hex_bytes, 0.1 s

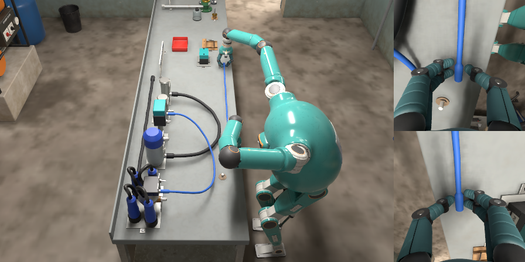R 181 1437 2085, -5 100 1, -100 -5 2, 17, tips 0 -18 146, 12 17 147, -12 15 147. L 169 1439 1267, -4 100 -3, 100 4 -2, 19, tips 0 18 146, 12 -18 147, -12 -18 146. Base. Camera 2357, 0 70 71, 100 0 0

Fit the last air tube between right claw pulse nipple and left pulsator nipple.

800800800800800800FFF8008148008007E88008007E3801800800800800800800EAC8007EB800800813800800814800800800800
